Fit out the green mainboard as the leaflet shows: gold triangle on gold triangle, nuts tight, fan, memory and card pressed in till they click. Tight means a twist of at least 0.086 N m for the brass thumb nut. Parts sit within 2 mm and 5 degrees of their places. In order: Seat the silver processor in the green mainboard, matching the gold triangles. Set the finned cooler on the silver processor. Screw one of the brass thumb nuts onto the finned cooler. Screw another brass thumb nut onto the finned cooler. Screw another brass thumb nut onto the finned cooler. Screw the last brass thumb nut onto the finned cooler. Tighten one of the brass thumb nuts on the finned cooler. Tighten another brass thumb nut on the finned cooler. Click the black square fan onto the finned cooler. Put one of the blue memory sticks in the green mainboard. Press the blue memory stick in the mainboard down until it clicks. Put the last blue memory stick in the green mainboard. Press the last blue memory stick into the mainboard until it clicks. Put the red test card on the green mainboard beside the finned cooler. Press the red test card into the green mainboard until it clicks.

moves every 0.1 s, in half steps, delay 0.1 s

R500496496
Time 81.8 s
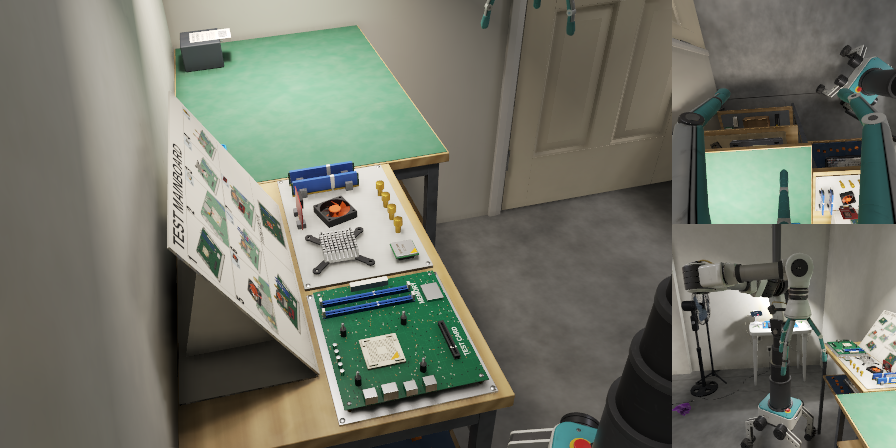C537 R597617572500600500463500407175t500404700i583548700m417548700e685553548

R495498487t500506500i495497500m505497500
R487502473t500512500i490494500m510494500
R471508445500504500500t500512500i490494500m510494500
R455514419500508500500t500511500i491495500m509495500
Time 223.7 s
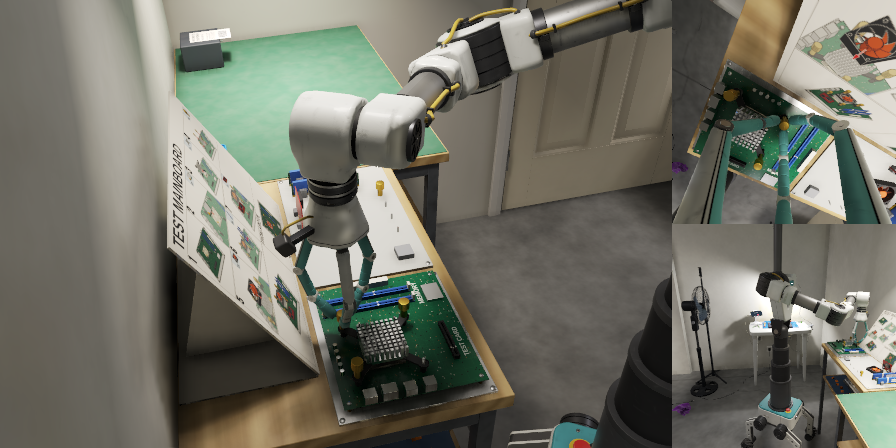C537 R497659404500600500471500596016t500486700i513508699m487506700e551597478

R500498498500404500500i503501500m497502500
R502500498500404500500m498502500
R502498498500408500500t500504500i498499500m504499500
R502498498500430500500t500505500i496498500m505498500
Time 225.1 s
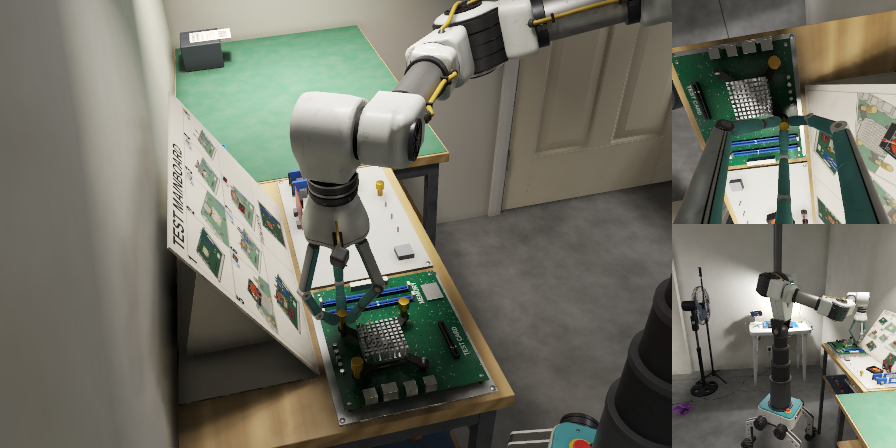C537 R497659404500600500410500543011t500489699i510506699m490506700e550591480

R500498498500610500500t500509497
R500498496500632500500
R502498496500640500500e509530489
R502498496500642500500t500510497i488494496m513491495
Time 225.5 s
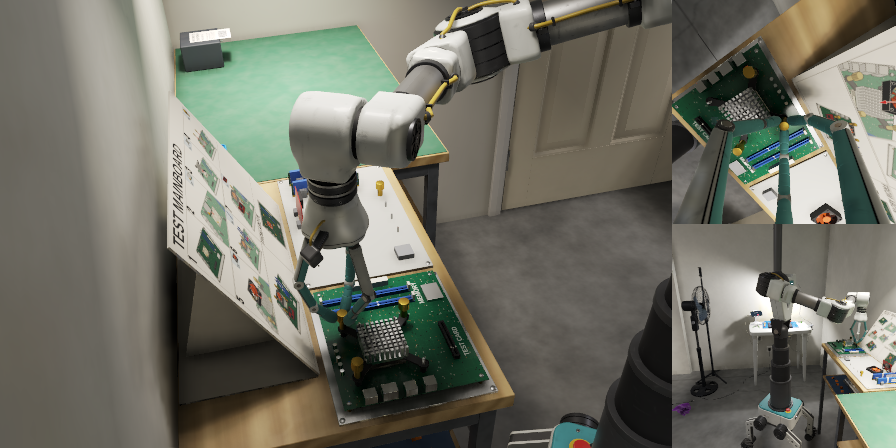C537 R497659404500600500450501586011t500489699i510506699m490506700e551596478

R500498498502618502500t500511496i486493494m515489494
R500498498502574500500t500512496i485492494m516488493
Rt500508497i489495495m511491495
R500498498500510500500i489495496
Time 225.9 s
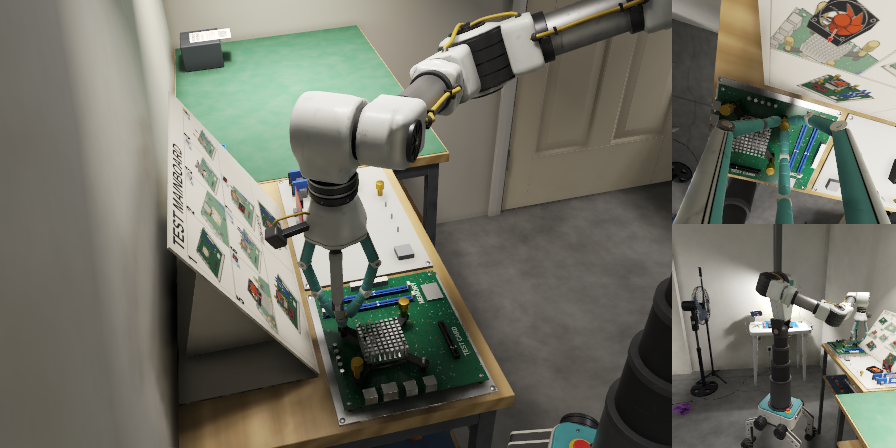C537 R497659404500600500507500600010t500489699i511506699m490506700e552599477

hold
hold
Rt500507498i492496497m508493497
Rt500502499i497499499m503498499
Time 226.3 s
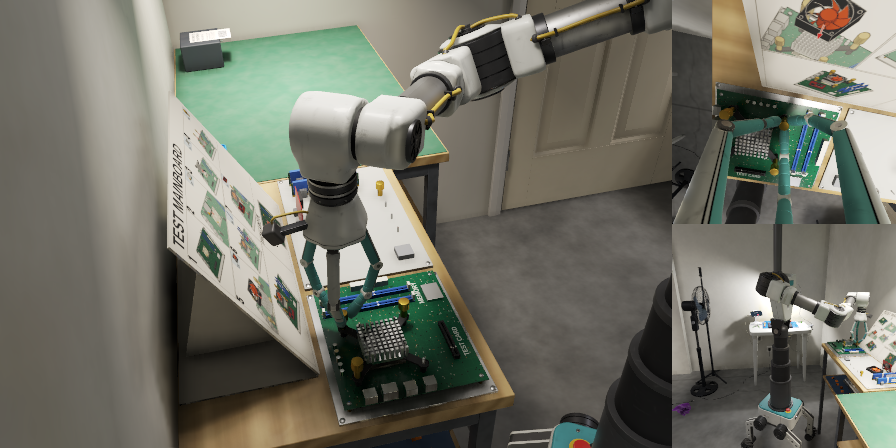C537 R497659404500600500511500599012t500488699i511506699m489507700e552599477

Rt500499500i501500500m499500500
Rt500499500i501501500m499500500
Rt500498500i502501500m499501500
Rt500498500i502501500m498501500
Rt500496500i503502500m497502500
Ri502501500m496502500
hold
Rt500499500m499500499
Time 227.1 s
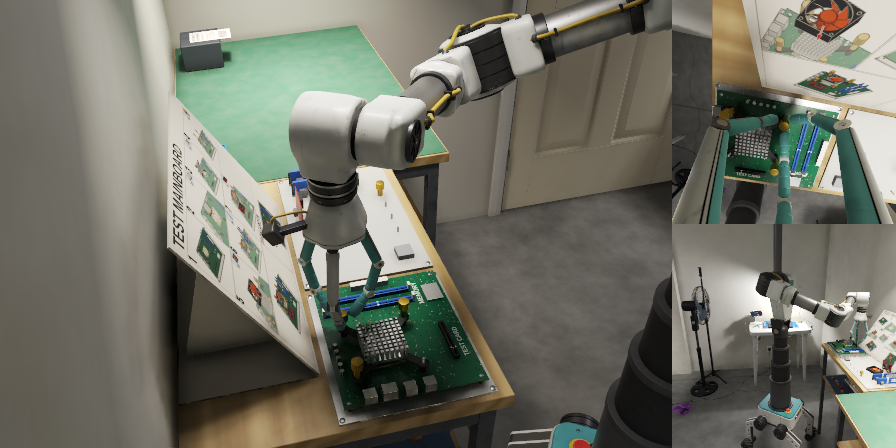C537 R497659404500600500511500599023t500482699i515508699m484510700e552599477

Ri501501500
R502498498
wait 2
R502480498
R502464502t500499500i501500500m499500500
R506456525
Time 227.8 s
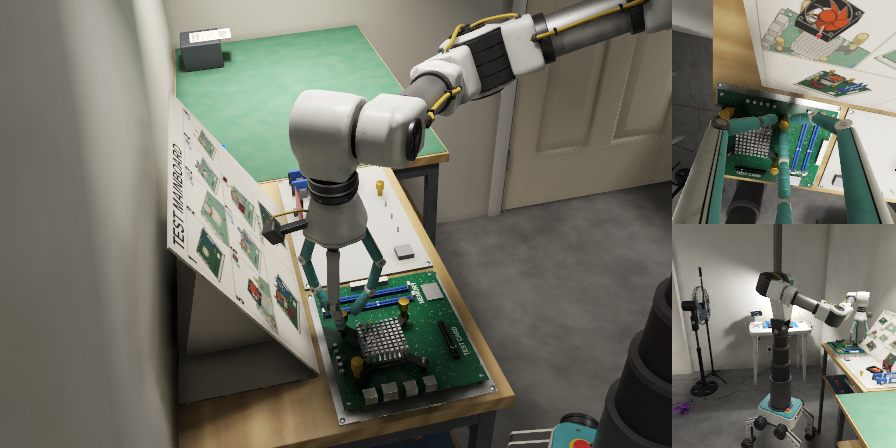C537 R497657404500600500511500599023t500482699i516509699m484509699e552599477

R513464553500494500500t500499500
R518476588500470500500e516488588
R522486611500442500500
R523492617502412500500e525462619
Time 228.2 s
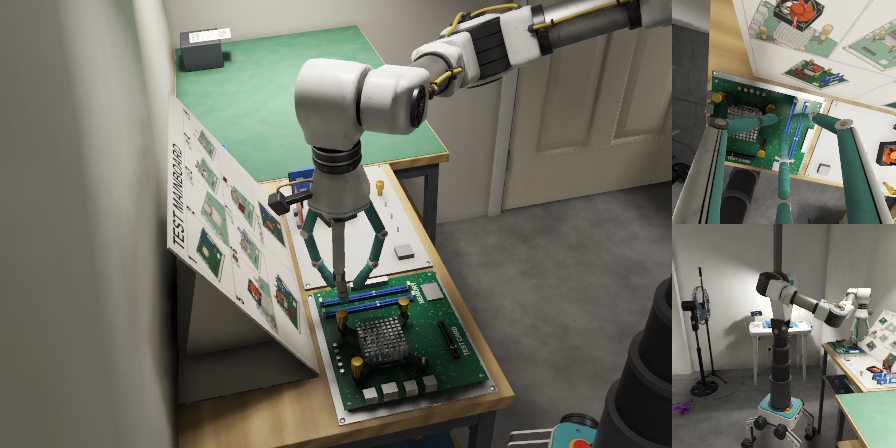C537 R499652414500600499502501600025t500481699i517509699m483509699e553597484

R522496611502392500500e523444613
R521498600500378498500e528448603
R519498596500374498500e533460592
R519500594500372498500e536470582
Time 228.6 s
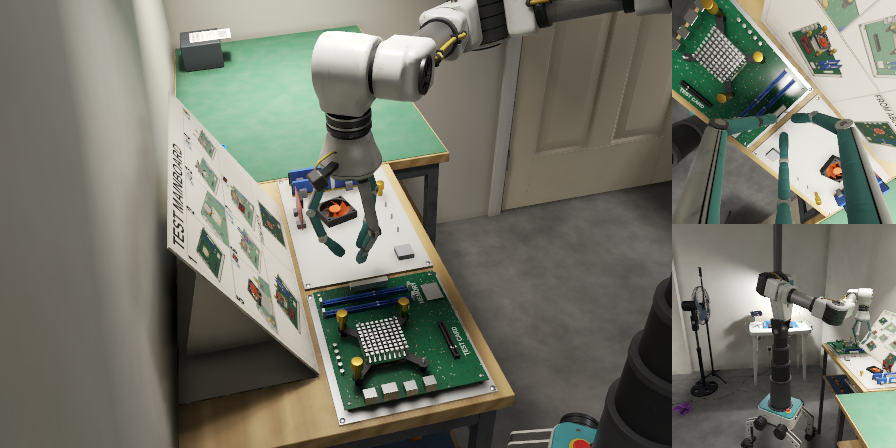C537 R503652435500600500437500577025t500481699i517509699m483509699e559589507

R519498592500374498500
R519498592500374498500
R519498594502372500500
R517498594500372500500
